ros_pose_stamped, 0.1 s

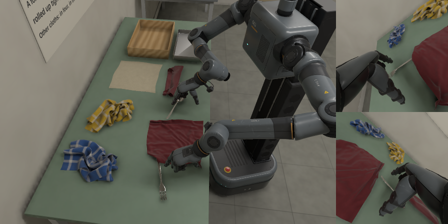R 467 51 105, 0 0 -100, 96 -30 0, 71, tips 17 -13 122, 29 105 124, 6 44 75, -13 41 66. L 574 395 108, 1 0 -100, -99 13 -1, 71, tips 17 13 122, 29 -105 124, 6 -43 76, -13 -41 67. Base. Camera 738 879 963, -15 -66 -73, -98 21 1
right_pose: {position: {x: 0.4666, y: 0.0514, z: 0.1049}, orientation: {x: 0.805, y: 0.593, z: 0.001, w: 0.001}}
right_gripper: {position: 0.0706}
right_thumb: {thumb_x: 0.0167, thumb_y: -0.0127, thumb_z: 0.1218}
right_index: {index_x: 0.0289, index_y: 0.1049, index_z: 0.1239}
right_middle: {middle_x: 0.0056, middle_y: 0.0438, middle_z: 0.0754}
right_ring: {ring_x: -0.0131, ring_y: 0.0405, ring_z: 0.0663}
left_pose: {position: {x: 0.5740, y: 0.3950, z: 0.1075}, orientation: {x: -0.661, y: 0.750, z: -0.003, w: 0.004}}
left_gripper: {position: 0.0705}
left_thumb: {thumb_x: 0.0171, thumb_y: 0.0130, thumb_z: 0.1218}
left_index: {index_x: 0.0289, index_y: -0.1047, index_z: 0.1240}
left_middle: {middle_x: 0.0056, middle_y: -0.0434, middle_z: 0.0756}
left_ring: {ring_x: -0.0131, ring_y: -0.0407, ring_z: 0.0669}
base: {forward: 0.0000, left: 0.0000, turn_left: 0.000}

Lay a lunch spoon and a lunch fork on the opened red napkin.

right_pose: {position: {x: 0.4668, y: 0.0495, z: 0.1043}, orientation: {x: 0.806, y: 0.591, z: 0.001, w: 0.001}}
right_gripper: {position: 0.0572}
right_thumb: {thumb_x: 0.0167, thumb_y: 0.0003, thumb_z: 0.1233}
right_index: {index_x: 0.0284, index_y: 0.0984, index_z: 0.1249}
right_middle: {middle_x: 0.0056, middle_y: 0.0440, middle_z: 0.0760}
right_ring: {ring_x: -0.0135, ring_y: 0.0403, ring_z: 0.0662}
left_pose: {position: {x: 0.5756, y: 0.3948, z: 0.1073}, orientation: {x: -0.661, y: 0.750, z: -0.003, w: 0.004}}
left_gripper: {position: 0.0573}
left_thumb: {thumb_x: 0.0171, thumb_y: 0.0000, thumb_z: 0.1238}
left_index: {index_x: 0.0284, index_y: -0.0982, index_z: 0.1250}
left_middle: {middle_x: 0.0056, middle_y: -0.0431, middle_z: 0.0754}
left_ring: {ring_x: -0.0132, ring_y: -0.0406, ring_z: 0.0670}
